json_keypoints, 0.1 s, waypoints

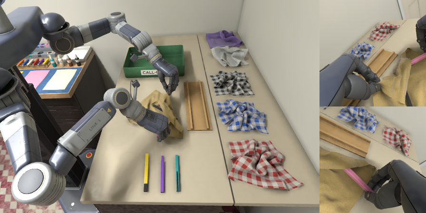R 542 -154 35, 2 15 -99, 99 -16 0, 5, tips 17 37 125, 20 59 126, 4 56 126, -12 51 121, -28 53 109. L 581 30 89, 9 -25 -96, -86 46 -20, 0, tips 17 -40 125, 23 -53 127, 8 -50 126, -12 -47 122, -27 -49 109. Base. Camera 602 -637 641, -7 71 -70, 100 4 -7
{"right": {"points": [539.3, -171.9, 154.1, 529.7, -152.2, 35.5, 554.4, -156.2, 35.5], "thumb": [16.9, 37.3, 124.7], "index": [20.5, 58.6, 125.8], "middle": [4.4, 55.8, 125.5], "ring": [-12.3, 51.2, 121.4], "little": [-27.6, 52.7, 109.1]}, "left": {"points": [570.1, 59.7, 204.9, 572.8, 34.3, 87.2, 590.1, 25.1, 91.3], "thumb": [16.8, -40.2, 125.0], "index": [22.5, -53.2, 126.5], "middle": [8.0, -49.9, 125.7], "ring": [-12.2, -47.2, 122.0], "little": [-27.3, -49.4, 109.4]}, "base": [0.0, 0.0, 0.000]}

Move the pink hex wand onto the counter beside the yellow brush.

{"right": {"points": [532.6, -187.8, 154.5, 525.4, -167.3, 36.0, 545.1, -170.4, 36.0], "thumb": [16.0, 61.3, 114.7], "index": [19.9, 43.9, 120.0], "middle": [4.0, 49.3, 122.7], "ring": [-12.2, 48.3, 120.5]}, "left": {"points": [569.2, 59.4, 204.8, 572.1, 34.1, 87.1, 589.9, 24.8, 91.3], "thumb": [20.4, -80.3, 102.3], "index": [18.2, -27.6, 113.9], "middle": [5.4, -38.7, 119.6], "ring": [-12.2, -47.9, 121.2], "little": [-27.2, -49.4, 109.4]}, "base": [0.0, 0.2, 0.000]}
